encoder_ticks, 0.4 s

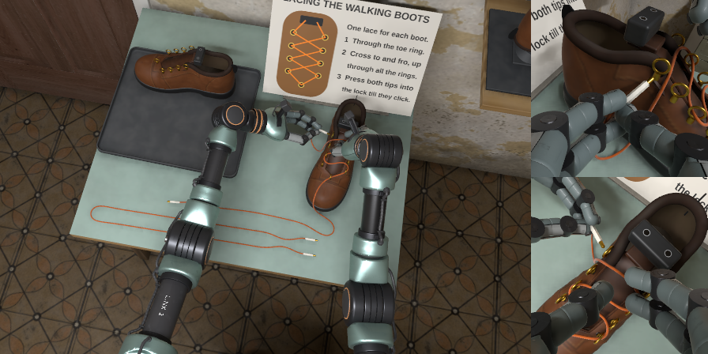R joints 74 -18 47 5 -93 58, 749 2 922, 42 30 -86, 73 -67 13, 8, tips 0 -13 146, 12 12 146, -12 12 146. L joints 68 4 32 62 -76 26, 781 90 864, 36 -82 -43, -88 -46 13, 0, tips 0 5 146, 12 -3 147, -12 0 147. Torso joints 489. Base. Camera 142 16 2144, 35 11 -93, 32 -95 1
2890,1845,2587,2104,995,2705,8,0,-13,146,12,12,146,-12,12,146,2819,2096,2411,2755,1178,2347,0,0,5,146,12,-3,147,-12,0,147,489,0,0,2048

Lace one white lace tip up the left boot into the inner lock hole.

2888,1842,2589,2095,999,2706,8,0,-13,145,12,13,147,-12,12,146,2815,2097,2414,2761,1178,2355,0,0,0,144,12,2,145,-12,3,146,489,0,0,2048
